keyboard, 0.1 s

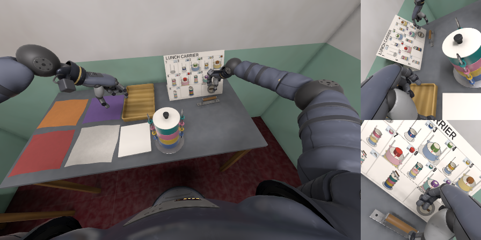R 200 501 618, -1 100 0, -26 0 96, 50, tips 15 14 124, 24 79 125, 6 80 126, -10 41 66, -22 39 59. L -262 354 353, 0 100 0, -75 0 -66, 44, tips 15 -6 125, 15 -87 125, 6 -44 74, -10 -40 66, -21 -39 60. Base. Head -9 54. Camera 654, 0 81 58, 100 0 0

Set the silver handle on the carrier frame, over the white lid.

R> d1 f11 w2
